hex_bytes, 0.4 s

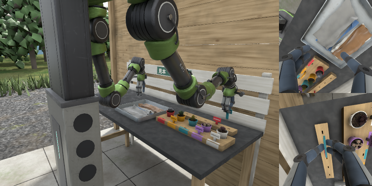R 526 371 1021, 0 100 0, -83 0 -55, 0, tips 0 -9 145, 12 8 147, -12 8 147. L 12 328 1310, 0 100 0, 32 0 95, 79, tips 0 49 145, 12 -47 147, -12 -48 147. Base. Camera 1320, 0 25 97, 100 1 0

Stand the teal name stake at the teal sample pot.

6EC96E709800800800FFF8008008008008008008008008008008008008008008005EC800800800800800800800800800800800800
